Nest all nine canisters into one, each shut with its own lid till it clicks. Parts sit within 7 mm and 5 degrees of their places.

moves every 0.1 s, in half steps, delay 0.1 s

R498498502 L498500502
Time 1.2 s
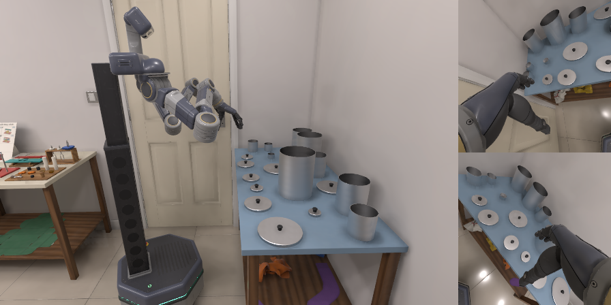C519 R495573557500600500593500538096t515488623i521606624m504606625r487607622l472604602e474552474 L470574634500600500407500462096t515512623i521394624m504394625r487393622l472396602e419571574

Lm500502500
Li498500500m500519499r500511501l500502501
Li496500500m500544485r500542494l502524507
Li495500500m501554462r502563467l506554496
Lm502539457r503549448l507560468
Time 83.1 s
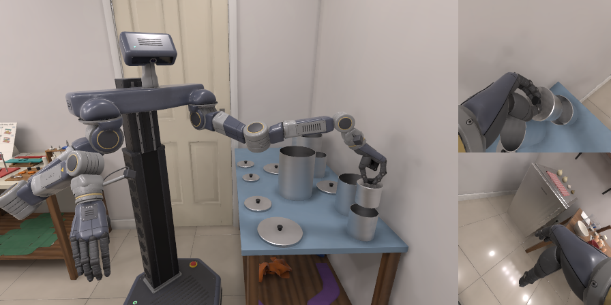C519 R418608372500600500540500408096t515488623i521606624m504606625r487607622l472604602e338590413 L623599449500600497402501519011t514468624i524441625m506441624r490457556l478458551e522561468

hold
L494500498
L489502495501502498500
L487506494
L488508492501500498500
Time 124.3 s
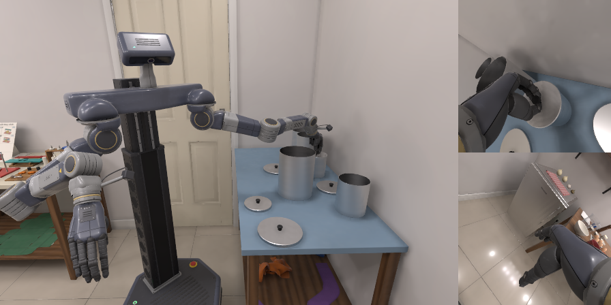C519 R418609372500600500540500408096t515488623i521606624m504606625r487607622l472604602e338591412 L622618583503600499437501422010t516466624i524441625m506442625r490457556l478458551e541568519

hold
hold
hold
L498502499
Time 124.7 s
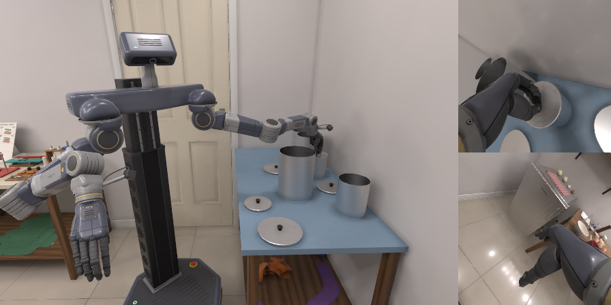C519 R418608372500600500540500408096t515488623i521606624m504606625r487607622l472604602e338591413 L623618584503600499437501422010t515466624i525441625m506442625r490457556l478458551e541568518

L498494499
L500480500
L498464499
L498448492500502500500
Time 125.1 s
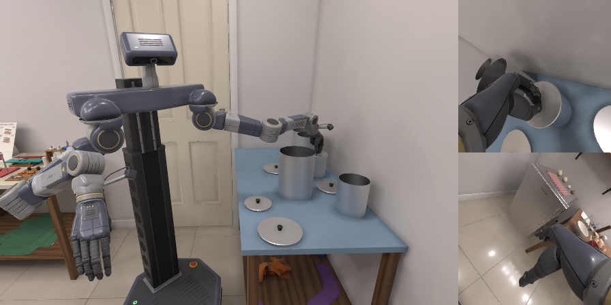C519 R419608372500600500540500408096t515488623i521606624m504606625r487607622l472604602e338591413 L623616584502600499437501422010t515466624i525441626m506442625r490457556l478458551e542567518

L498442477500506500500
L501440455500512500500
L502442435500518500500e501470451
L506442418500522500500e497470443
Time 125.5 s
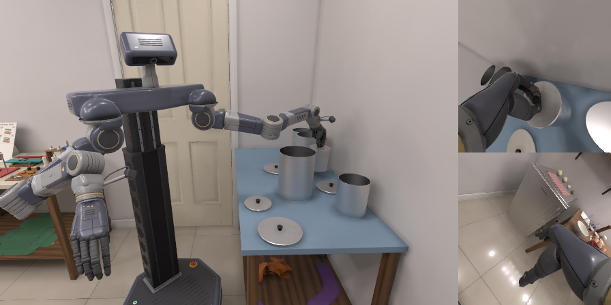C519 R418608372500600500540500408096t515488623i521606624m504606625r487607622l472604602e338591413 L624605577502600499432500427010t515466624i525440626m506442625r490457556l478458551e542563514

L505444408500524500500e492474440
L505444405500524500500e491474444
L505444405500524500500e489470447
L506444406498524499500
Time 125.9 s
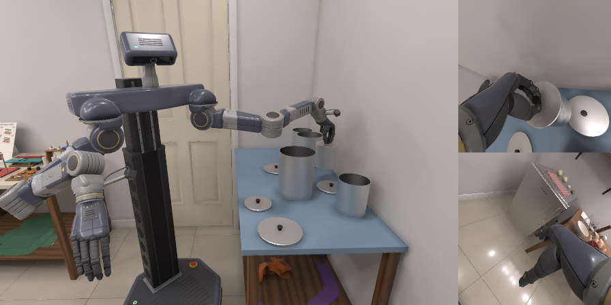C519 R418608372500600500540500408096t515488623i521606624m504606625r487607622l472604602e338590413 L625593557502600499420501440010t515466624i525440626m506442625r490457556l478458551e541557500

R497500501 L506444406498524499500
L506444406500526500500
L507446405500526500500
L506450403500526500500
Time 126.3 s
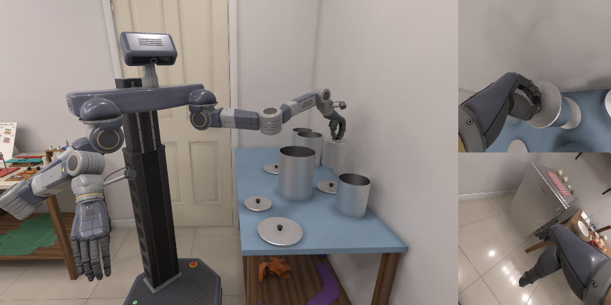C519 R418608372500600500540500408096t515488623i521606624m504606625r487607622l472604602e338591413 L627582536502600498410501457010t515466624i525440626m506442625r490457556l478458551e537551491

L505456401500526500500t504483494i497510496e485470471
L507464397498526499500e484474473
L506474396497526501500e485484479
L507480402500526500500e489486483
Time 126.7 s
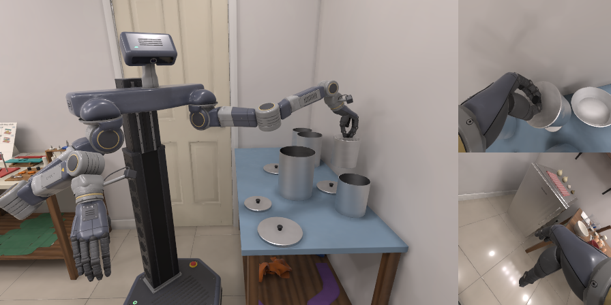C519 R418608372500600500540500408096t515488623i521606624m504606625r487607622l472604602e338591413 L629574513501600497403501475010t516466624i524440625m506442625r490457556l478458551e534545484

L507484409500524500500e490490489
L504488424498520499500e494490491
L502494442498516499500t501484494
L500502467498510499500
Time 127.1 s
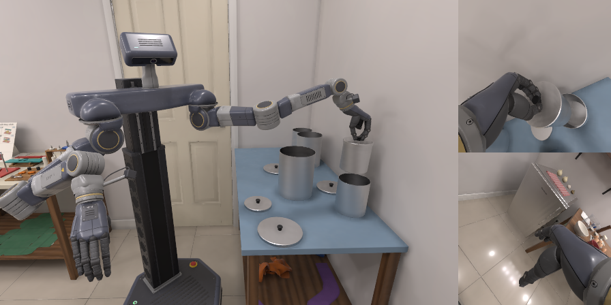C519 R418608372500600500540500408096t515488623i521606624m504606625r487607622l472604602e338591413 L631572494501600497400500492010t517466624i524440625m506442625r490457556l478458551e532543481

L498510484
L498510496500502500500
L497506501
L498502503
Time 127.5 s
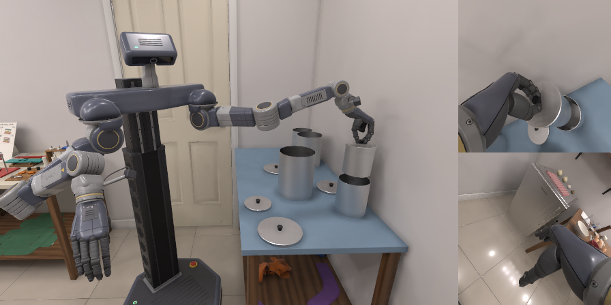C519 R418608372500600500540500408096t515488623i521606624m504606625r487607622l472604602e338591413 L631574490501600497400500496010t516466624i524440625m506442625r490457556l478458551e531544480

hold
hold
hold
L491498496498500499500
L486502493498500496500
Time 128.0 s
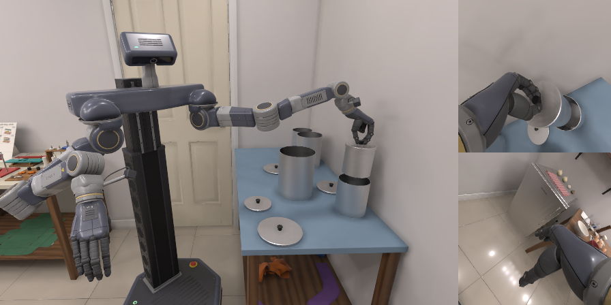C519 R418608372500600500540500408096t515488623i521606624m504606625r487607622l472604602e338591413 L631574491501600497400501496010t516466624i524440625m506442625r490457556l478458551e532544480

L482504491
L484506492499500497500
L487512494498500499500
L491518496498500499500
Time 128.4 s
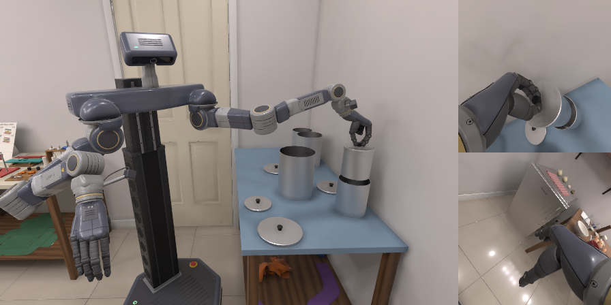C519 R418608372500600500540500408096t515488623i521606624m504606625r487607622l472604602e338591413 L628576488503600496400503496010t516466624i524440625m506442625r490457556l478458551e528546475

L493528500
L496540499
L497554501t500484494m500506497e493528493
L499564502e496528495
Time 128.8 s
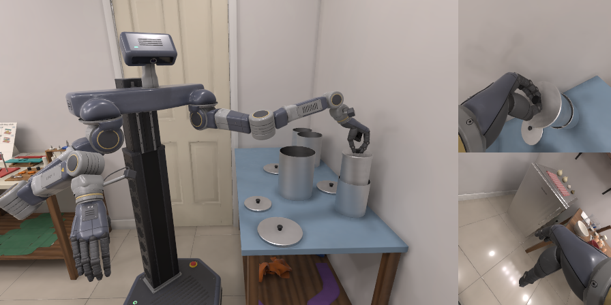C519 R418608372500600500540500408096t515488623i521606624m504606625r487607622l472604602e338591413 L628585488503600495400503496010t516466624i524440625m506442625r490457556l478458551e527550473

L499572502e493536496
L497578501e497540498
L497574501e493542500
L496566502e496536502
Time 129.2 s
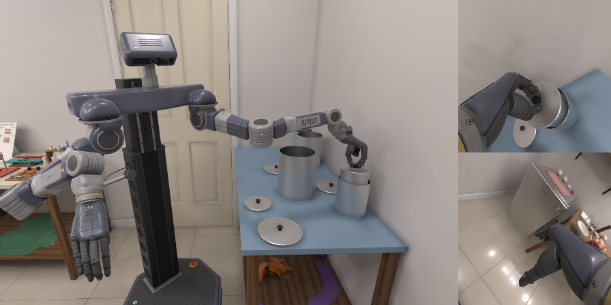C519 R418608372500600500540500408096t515488623i521606624m504606625r487607622l472604602e338591413 L628602488503600495400503496010t515466623i524440625m506441625r490457556l478458551e526558472

L498556503e498526503
L497548501
L496542502
L499530502
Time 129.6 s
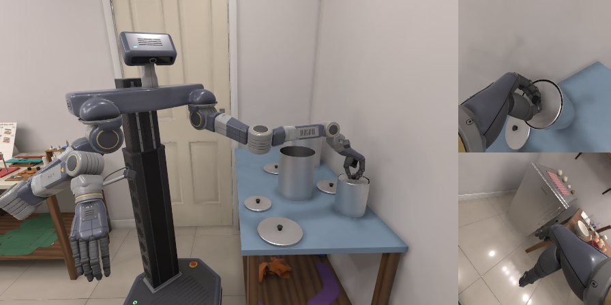C519 R418608372500600500540500408096t515488623i521606624m504606625r487607622l472604602e338591413 L627614487503600495400503496010t515466623i524439625m506441625r490457556l478458551e525565472

L499514502
L497506501
L496502502
hold
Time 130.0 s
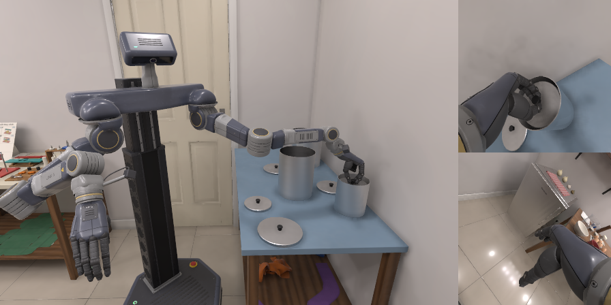C519 R418608372500600500540500408096t515488623i521606624m504606625r487607622l472604602e338591413 L628617488503600495400503496010t515466623i524439625m506441625r490457556l478458551e525567473

hold
L500506500505500503500t501488497i498508498m500505498
L500506500510500507500t500496499i499503499m500502499
Lt500501500i500499500m500499500
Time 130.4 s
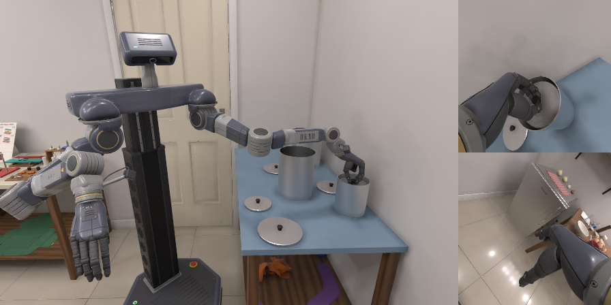C519 R418608372500600500540500408096t515488623i521606624m504606625r487607622l472604602e338591413 L628617487502600498400502496010t515466623i524440626m506441625r490457556l478458551e525567473

Lt500502500i500497500m500498500
L498504503t500503500i500496500m500497500
L498502503t500505500i500495501m500495500
L498496503t500515501i500486501m500486500r500502504l501502502
L498492503t500517501i500484500m501484500r500501504l501503504
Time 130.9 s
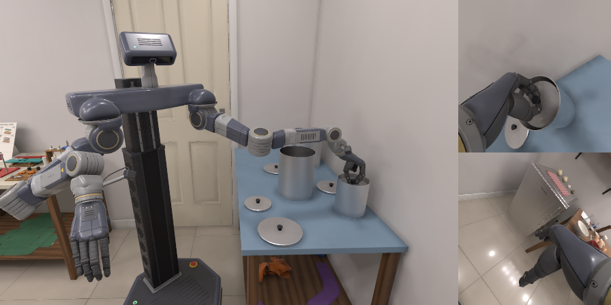C519 R418609372500600500540500408096t515488623i521606624m504606625r487607622l472604602e338591413 L628617487501600499400501496015t515468623i524438625m506438625r490457556l478458551e525567474

Lt500510501m501490500r500502507l500501504
Lt500501500i500498500m500499500l500501503
Li500503500m500502500r500500504
Lr500500502l501500502
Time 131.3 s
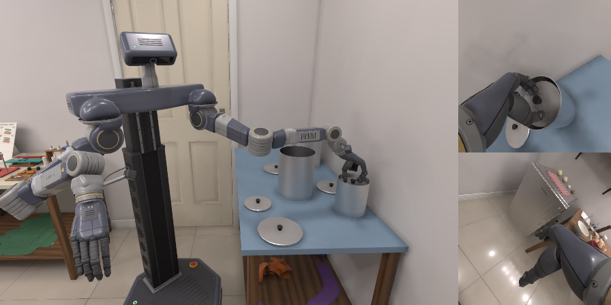C519 R418608372500600500540500408096t515488623i521606624m504606625r487607622l472604602e338591413 L628617488500600500400500496044t515482624i524423625m506424625r490460563l478460555e525567474

L500496500r500500502l501500502
L499488502
L499478502r500500501l500500502
L499462502
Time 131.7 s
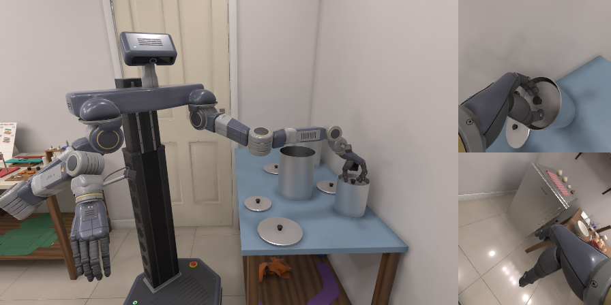C519 R418608372500600500540500408096t515488623i521606624m504606625r487607622l472604602e338591413 L628616488500600500400500496040t515481624i524426625m506425625r490460565l479461558e525566474

L496450499
L480446494500504500500e491468480
L459454485502508501500
L432480472502514501500
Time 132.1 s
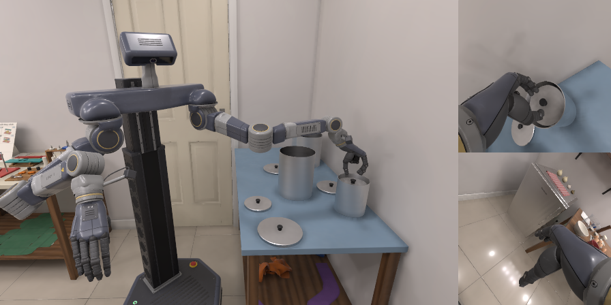C519 R418608372500600500540500408096t515488623i521606624m504606625r487607622l472604602e338591413 L626606487500600500400500497040t515481624i524426625m506425625r490460566l478461559e525562471

L409508464500520500500
L398524467499522502500
L397528476499524502500e426516452
L397532483500524500500e426514459
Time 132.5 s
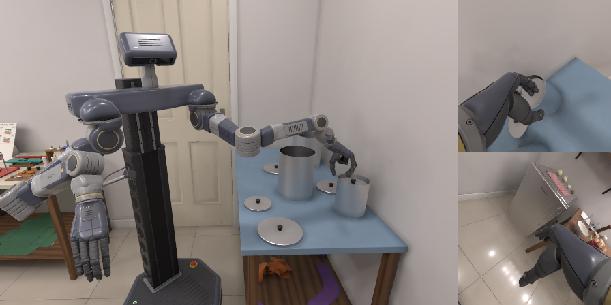C519 R418608372500600500540500408096t515488623i521606624m504606625r487607622l472604602e338591413 L608606480500600500401500510040t515481624i524426625m506425625r490460566l478461559e511563459

L395532489502524501500
L393532495501526503500
L395534503499526502500
L396534513499526502500
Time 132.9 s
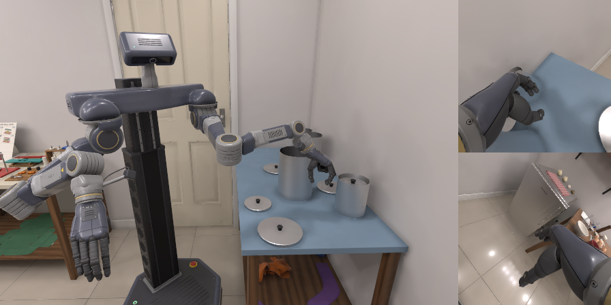C519 R418609372500600500540500408096t515488623i521606624m504606625r487607622l472604602e338591413 L585613477501600500404501529040t515481624i524426625m506425625r490460566l478461559e494568451

L396532521501526503500e445526493
L399532527499524502500e452524497
L401534535499524502500e460530503
L404534545501524503500e473536509
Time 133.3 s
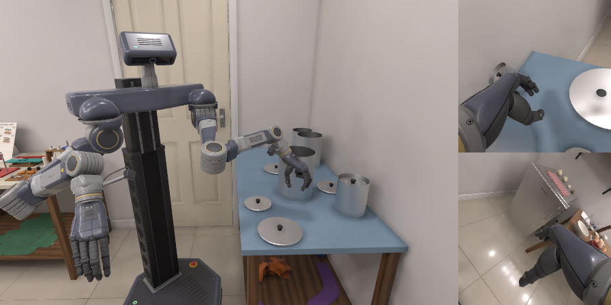C519 R418608372500600500540500408096t515488623i521606624m504606625r487607622l472604602e338590413 L562620480501600500411501546040t515481624i524426625m506425625r490460566l478461559e481574449

L407532551501524503500e483538511
L411532556499524502500e496540517
L416534560499524502500e506544520
L425540561499520502500e512546525
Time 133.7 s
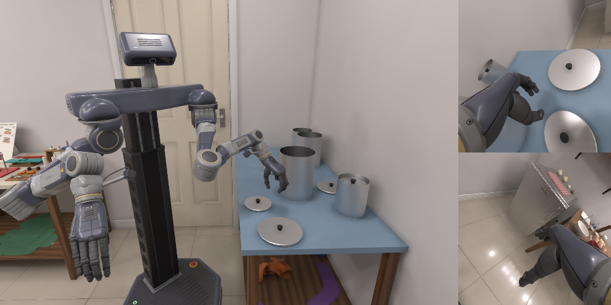C519 R418608372500600500540500408096t515488623i521606624m504606625r487607622l472604602e338591413 L542626490501600500421501562040t515481624i524426625m506425625r490460566l478461559e476582452

L437548552499516502500e512544525
L461556534499510502500e505530518
L484558518e498516511
L496550507e495508504
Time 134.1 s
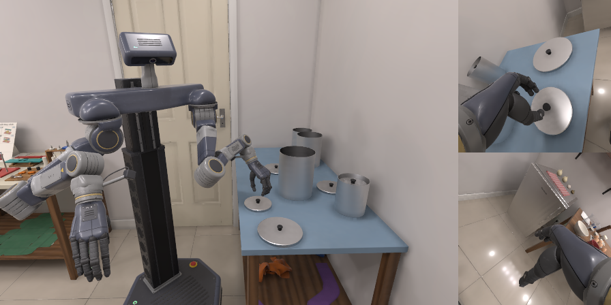C519 R418608372500600500540500408096t515488623i521606624m504606625r487607622l472604602e338591413 L529637501501600500429501571040t515481624i524426625m506425625r490460566l478461559e478591457

L499538502e494504501
L499524502e494502501
L501514503e497502501
L501510503500502500500
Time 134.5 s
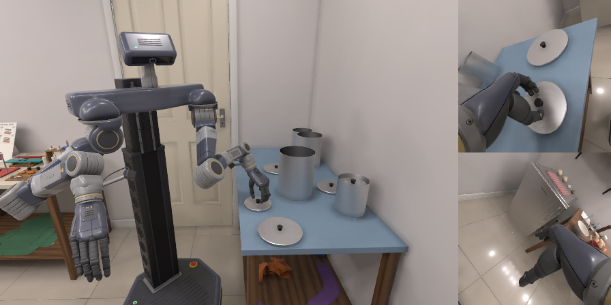C519 R418608372500600500540500408096t515488623i521606624m504606625r487607622l472604602e338590413 L528645501500600500429500571040t515481624i524426625m506425625r490460566l478461559e477592457

hold
L499502502
hold
hold
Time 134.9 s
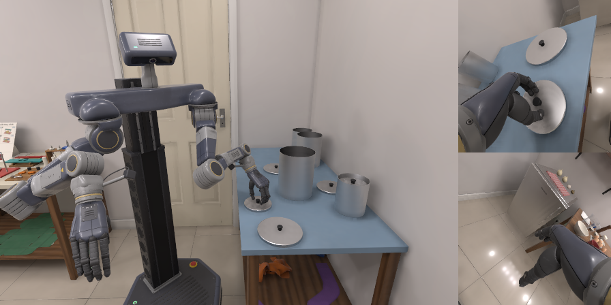C519 R418608372500600500540500408096t515488623i521606624m504606625r487607622l472604602e338591413 L528647501500600500430500571040t515481624i524426625m506425625r490460566l478461559e477593458

hold
hold
hold
L502500504
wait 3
L499504504t500492500i500508500m500508500
L498506506t500489500i500511500m500511500
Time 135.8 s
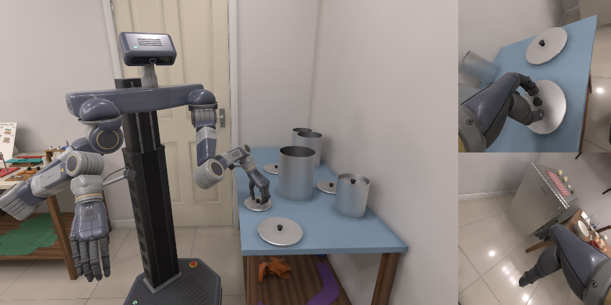C519 R418609372500600500540500408096t515488623i521606624m504606625r487607622l472604602e338591413 L528647501500600500430500571040t515481624i524426625m506425625r490460566l478461559e477593458

Lt500489500i500512500m500512500
L501502503t500490500m500510500
Lt500496499i499502499m500501499
L501500503t501491497i499503498m500502498r500500498l501500498
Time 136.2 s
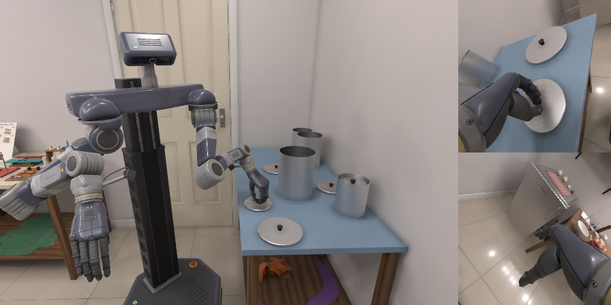C519 R418608372500600500540500408096t515488623i521606624m504606625r487607622l472604602e338591413 L528647502500600500430500571017t515470625i524438626m506438626r490460566l478461559e477594458

L501494503t502485494i499507497m500505496r500500497
L501484503m500506497r500500497l501500497
L499470502t501487496i498509498m499507498r500500497
L503458499500498500500i498509498r500500497l500500498
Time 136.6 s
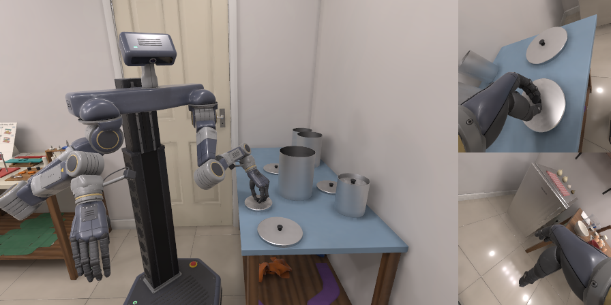C519 R418609372500600500540500408096t515488623i521606624m504606625r487607622l472604602e338591413 L528646502500600500430500571012t516466623i524438625m507439624r490460563l479461557e477594458

L520450487500492500500r500500497l500500498e504476486
L539446473500486500500t500487496r500500497l500499498e504462479
L558448462500482500500i500503499m500507497r500499497l500499498e499454473
L573452454500478500500e496450473
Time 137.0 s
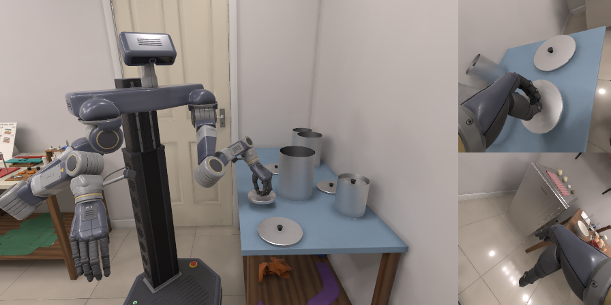C519 R418608372500600500540500408096t515488623i521606624m504606625r487607622l472604602e338591413 L532636499500600500426500567007t517464623i522445623m505439624r490460560l479460554e478589455

L581454453500474500500t497488496i500499500r500499498l500499498e499448476
L586456456500472500500e506452480
L587456461500472500500e514458485
L588454467499472497500t496490496i500501500r499499499e522454488
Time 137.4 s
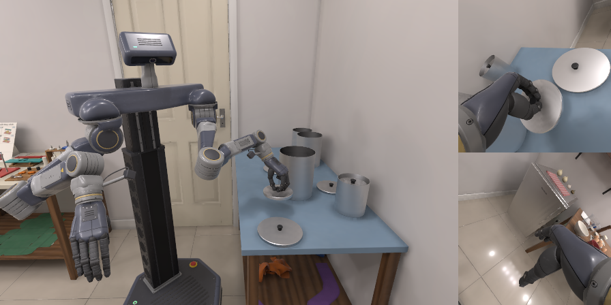C519 R418609372500600500540500408096t515488623i521606624m504606625r487607622l472604602e338591413 L550625488499600500415499552007t517463623i523444623m505438624r490459557l478459552e478578450

L591454474499470497500
L592454479500470500500
L592454486500472500500
L594454492499470497500
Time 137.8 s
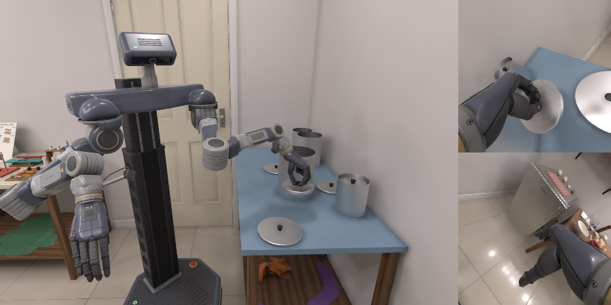C519 R418609372500600500540500408096t515488623i521606624m504606625r487607622l472604602e338591413 L570615482499600500405499532007t517464623i523444624m505438624r490458556l478459551e485569449

L595456497499470497500e556466513
L595460505498470499500
L598466514500470500500t495489496m501509497r500499499
L601476521501470498500
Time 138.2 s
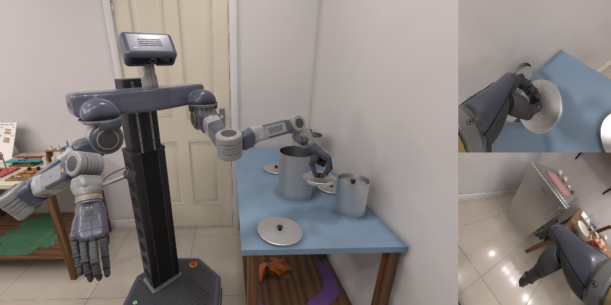C519 R418609372500600500540500408096t515488623i521606624m504606625r487607622l472604602e338591413 L591606481499600500401499511007t517464623i523444624m505438624r490458556l478459551e498562452

L600484527499468497500
L596486532498470499500e576490552
L590488535498472499500e573490557
L582490535498474499500i500499500e569490562
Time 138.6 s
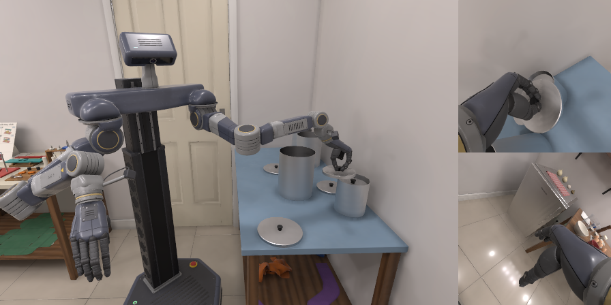C519 R418608372500600500540500408096t515488623i521606624m504606625r487607622l472604602e338591413 L613601486499600500401499488008t515464623i523445623m507438625r490457556l478459551e514560461

L567496532498480499500
L551500528498484499500
L528510516
L510516507501496498500
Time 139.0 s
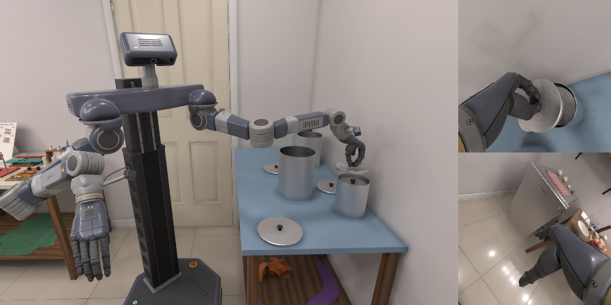C519 R418608372500600500540500408096t515488623i521606624m504606625r487607622l472604602e338591413 L629600493499600500404499472008t515464623i523444623m507438625r490457556l478459551e527558474

L499514502
L497508501
hold
L499502502
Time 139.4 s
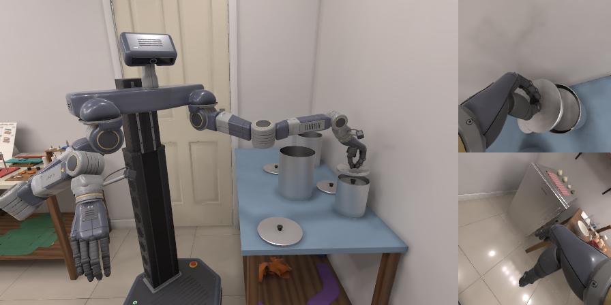C519 R418608372500600500540500408096t515488623i521606624m504606625r487607622l472604602e338591413 L630603494500600500405500470008t515464623i523444623m507438625r490457556l478459551e528560476

hold
hold
hold
Li501499501m499510496
hold
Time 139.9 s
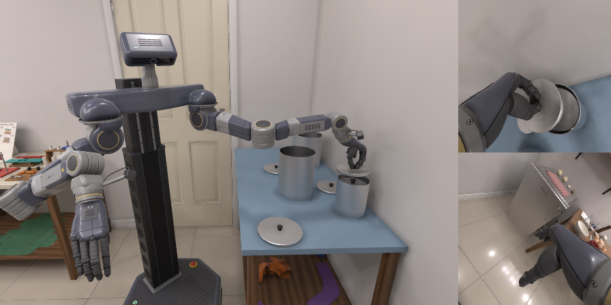C519 R418608372500600500540500408096t515488623i521606624m504606625r487607622l472604602e338591413 L630604494500600500405500470008t515464623i523444623m507438625r490457556l478459551e528560476

L497496501
L496496499
hold
hold
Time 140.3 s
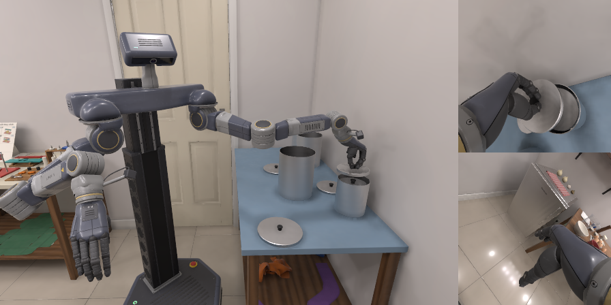C519 R418608372500600500540500408096t515488623i521606624m504606625r487607622l472604602e338591413 L630603493500600500405500470008t515464623i523444624m506438625r490457556l478459551e528560475

hold
L489504488501500496500
L483508472498500492500
L478510464499500490500
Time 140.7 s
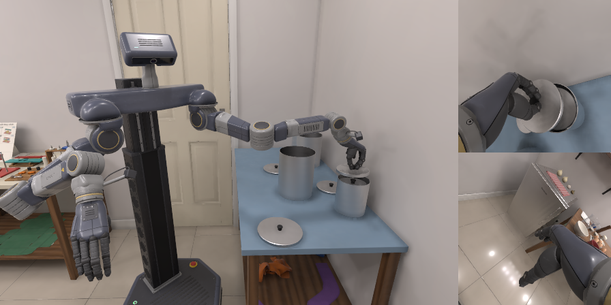C519 R418608372500600500540500408096t515488623i521606624m504606625r487607622l472604602e338591413 L629604491502600500405502470008t515464623i523444624m506438625r490457556l478459551e527561474

L480510468501500491500
L487512480500500493500e480508480
L495512497499500497500e494502494
L499510502
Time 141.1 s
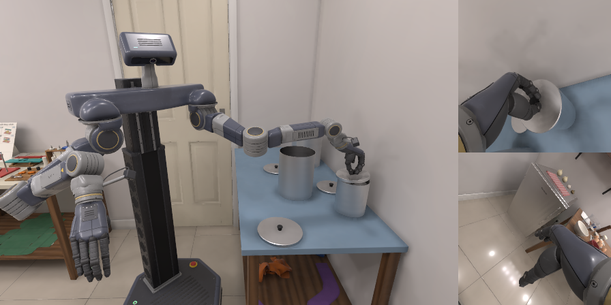C519 R418608372500600500540500408096t515488623i521606624m504606625r487607622l472604602e338591413 L626607485508600500405508470008t515464623i523444624m506438625r490457556l478459551e520565467

L499510504
L502504504
L507500504
L509498504
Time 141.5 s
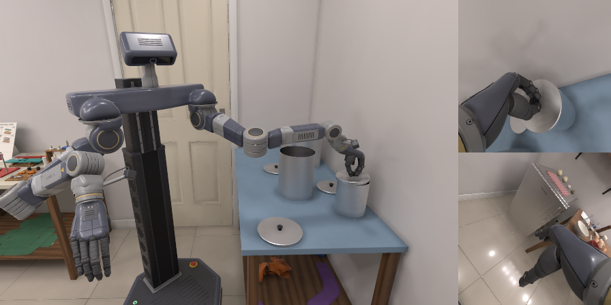C519 R418608372500600500540500408096t515488623i521606624m504606625r487607622l472604602e338591413 L627609486508600500405507470008t515464623i523444624m506438625r490457556l478459551e520566468

L509500504
L508502505498500506500
L506504506496500509500
L507506504495500511500
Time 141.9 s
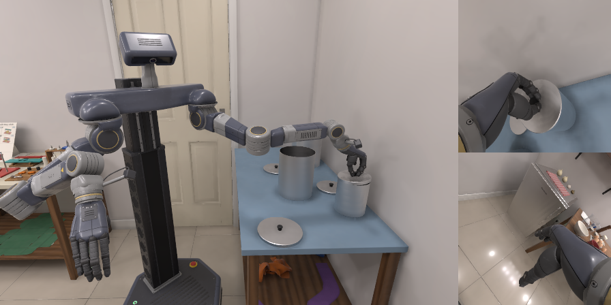C519 R418608372500600500540500408096t515488623i521606624m504606625r487607622l472604602e338591413 L629609486505600499405504470008t515464623i523444624m506438625r490457556l478459551e523565470

L505508503497500512500
L499506504497500508500i500498500m499511495
L496504502498500503500
hold
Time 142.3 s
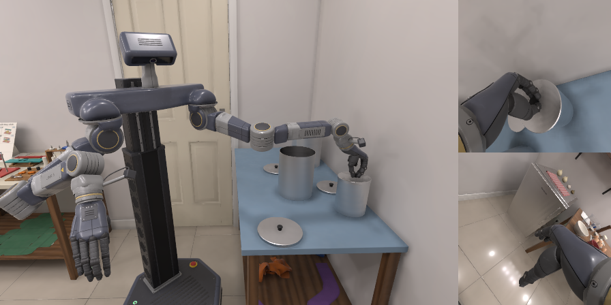C519 R418608372500600500540500408096t515488623i521606624m504606625r487607622l472604602e338591413 L629610486497600496405497470008t515464623i523444624m506438625r490457556l478459551e527563475

L497502501
hold
L496500502
hold
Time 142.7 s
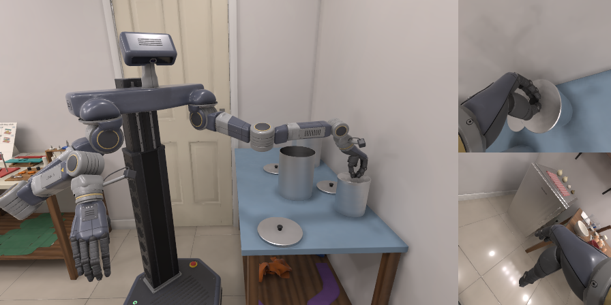C519 R418608372500600500540500408096t515488623i521606624m504606625r487607622l472604602e338591413 L629611486497600496405496470008t514464623i523444623m506438624r490457556l478459551e527563475

hold
hold
L499504502
L499510502
L498510503t497490496i499504499
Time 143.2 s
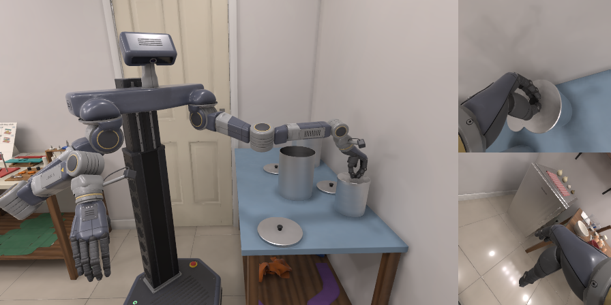C519 R418608372500600500540500408096t515488623i521606624m504606625r487607622l472604602e338591413 L629612486497600496405496470009t514465623i523443624m505438624r490457556l478459551e527563475

L498512503
L498516503
L498520503
L498526503
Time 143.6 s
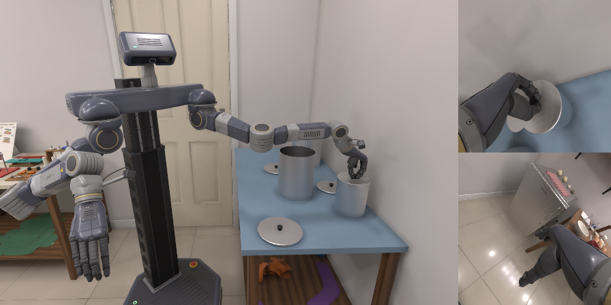C519 R418608372500600500540500408096t515488623i521606624m504606625r487607622l472604602e338591413 L629612486498600497405497470007t514465623i523446623m505439624r490457556l478459551e527564475

L496530502
L496534502499500504500t502486495m500507498
L498540503
L498544503
